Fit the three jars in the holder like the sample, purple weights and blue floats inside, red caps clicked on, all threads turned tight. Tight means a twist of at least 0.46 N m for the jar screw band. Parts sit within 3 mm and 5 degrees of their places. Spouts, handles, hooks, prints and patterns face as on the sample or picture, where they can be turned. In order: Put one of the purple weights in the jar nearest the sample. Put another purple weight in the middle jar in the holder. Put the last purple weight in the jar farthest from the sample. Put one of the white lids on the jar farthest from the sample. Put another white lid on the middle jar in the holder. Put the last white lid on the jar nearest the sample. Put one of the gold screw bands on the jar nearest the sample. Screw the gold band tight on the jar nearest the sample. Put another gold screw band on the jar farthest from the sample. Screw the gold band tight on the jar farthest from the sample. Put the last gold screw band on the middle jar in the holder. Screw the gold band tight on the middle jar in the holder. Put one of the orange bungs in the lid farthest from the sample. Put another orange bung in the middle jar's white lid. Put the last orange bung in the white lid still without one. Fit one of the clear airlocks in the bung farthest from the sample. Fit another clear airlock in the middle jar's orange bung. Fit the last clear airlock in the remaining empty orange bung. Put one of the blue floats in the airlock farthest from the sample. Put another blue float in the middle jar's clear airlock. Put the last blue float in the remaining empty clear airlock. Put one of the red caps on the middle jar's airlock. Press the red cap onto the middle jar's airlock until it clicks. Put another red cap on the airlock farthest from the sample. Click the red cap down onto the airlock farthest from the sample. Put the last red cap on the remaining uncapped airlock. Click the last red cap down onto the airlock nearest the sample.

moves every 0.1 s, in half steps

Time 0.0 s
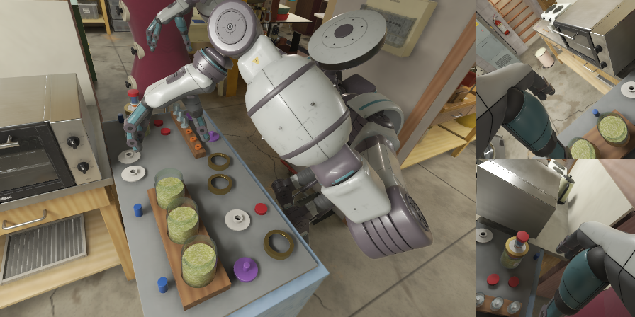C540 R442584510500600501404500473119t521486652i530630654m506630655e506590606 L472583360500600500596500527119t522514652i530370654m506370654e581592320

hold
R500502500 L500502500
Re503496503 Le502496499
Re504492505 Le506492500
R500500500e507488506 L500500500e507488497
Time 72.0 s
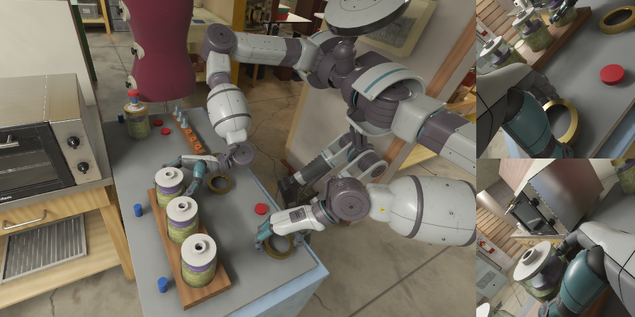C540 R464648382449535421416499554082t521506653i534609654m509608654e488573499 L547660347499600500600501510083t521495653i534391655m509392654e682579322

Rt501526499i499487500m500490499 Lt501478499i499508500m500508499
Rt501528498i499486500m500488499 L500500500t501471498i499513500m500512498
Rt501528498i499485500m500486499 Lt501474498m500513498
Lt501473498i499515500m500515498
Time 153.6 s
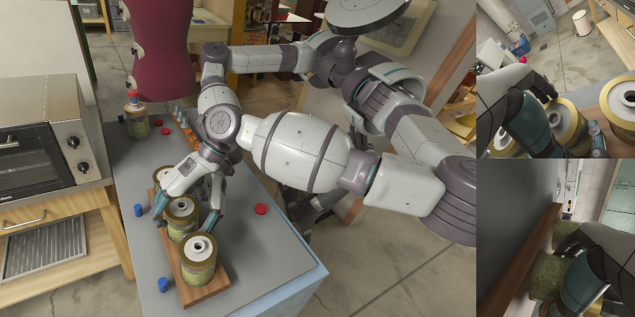C540 R478650353422549461545500411079t521508653i533608654m509607654e486591505 L477631351499600502568500573098t522502653i533383655m509383655e600568316

L498498501497396499500e397472539
L499500503497402499500t500498500m500502500
L501500502497434497500t500496500i500504500m500505500
L501500502497470497500t500496500
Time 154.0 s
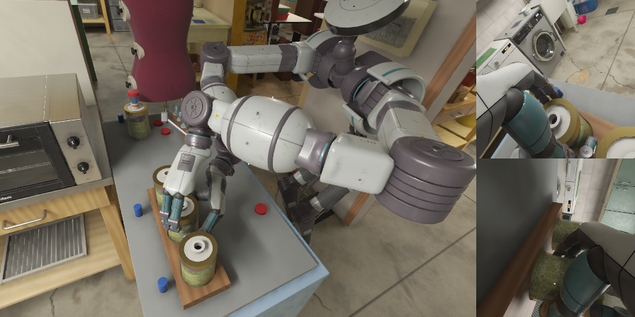C540 R478650353422549460545500411079t521508653i533608654m509607654e486591505 L477632351499600501516499599092t522499653i533386655m509387655e583565323

Lt499496500m500505500
L502498499499498498500t499496500i500504500m500505500
Lt499496500m500505500
Lt500496500i500504500m500505500
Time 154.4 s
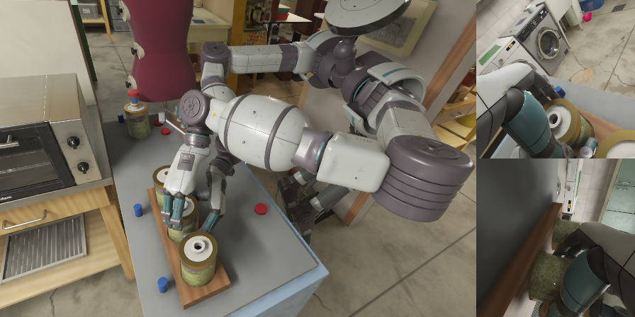C540 R478650353422549461545500411079t521508653i533608654m509607654e486591505 L477631351500600501514500599084t521495653i533390655m509392655e581565323

Lt500501500i500504500m500501500
L500500500500508500500
L500502500500542500500i500504500e539498483
L500502500500578500500t500492500i500502500m500504499
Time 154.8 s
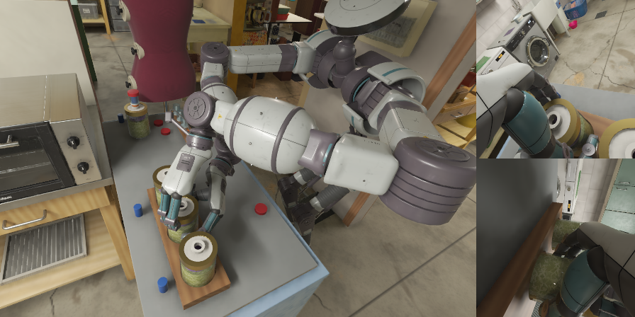C540 R478650353422549460545500411079t522508653i533608654m509607654e486591505 L476631351500600500534500594083t521496653i533393655m509392655e584564322

L502500499500594500500t501478500i500508500m500510499
L502502499501596502500t502466497i499514499m500516497e592518467
L502502499503594501500t501466497i499516500m500516498
L502500499503590501500t501465496i499517499m500517497
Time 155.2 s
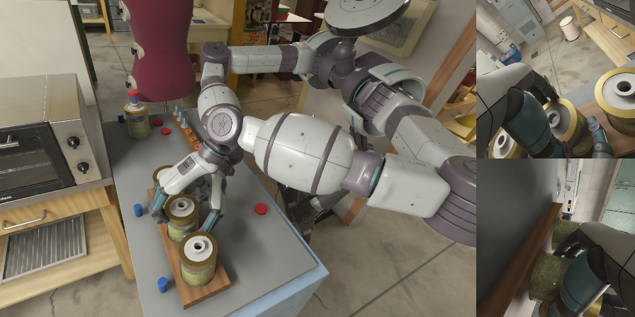C540 R478650353422549461545500411079t522508653i533608654m509607654e486591505 L477632352501600499582500557078t522493654i533394655m509394654e602568316

L499500498503584503500e560514484
L499502498503578501500
L500502500503574501500e524506495
L500502500503570501500
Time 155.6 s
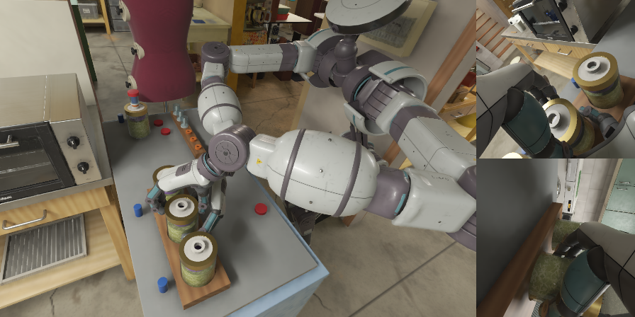C540 R478650353422549461545500411079t522508653i533608654m509607654e487590505 L477632352500600499600500501078t522493654i533394655m509394654e611570313

L499500498503566501500
L499500498502566499500
L500500500502568499500e476508505
L498500501502568499500
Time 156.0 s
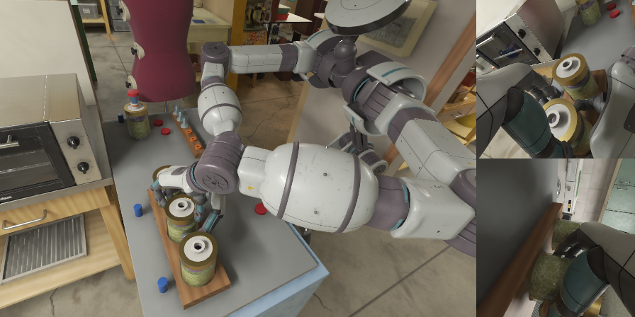C540 R478650353422549461545500411079t521508653i533608654m509607654e486591505 L477632351499600499585500448078t522493654i534394655m509394654e609573313

L497500499502572499500
L497500499502580499500e441512514
L498500501502568499500t497466496
L499500503502538499500
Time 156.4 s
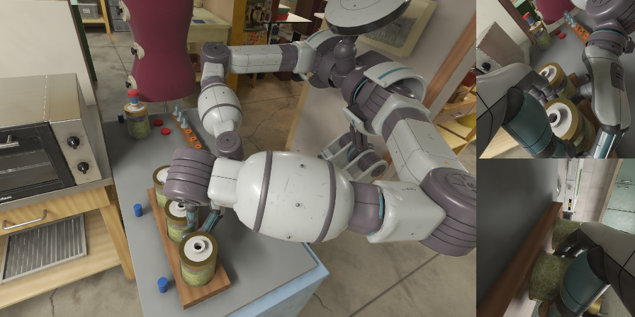C540 R478650353421549462544501410079t522508653i533608654m509607654e486590504 L476632351499600500551501414078t528492654i533393655m508395654e598575316

Lt492466496i500518499
hold
Lt491466496
L500498500500510500500
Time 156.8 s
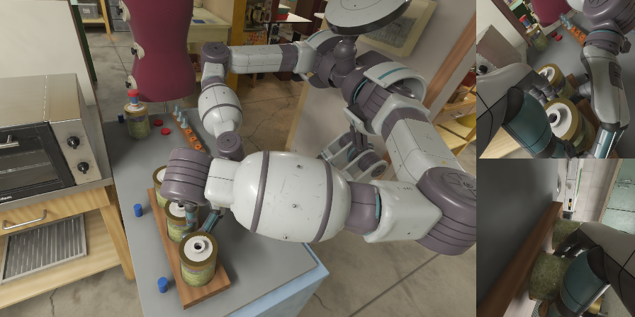C540 R478650353421549462544501410079t522508653i533608654m509607654e486590504 L477632351499600500550500413078t526492654i533393655m508395654e597576316

L500498500500524500500t490466496
L500498500500528500500
L500498500500520500500
Lt488466495
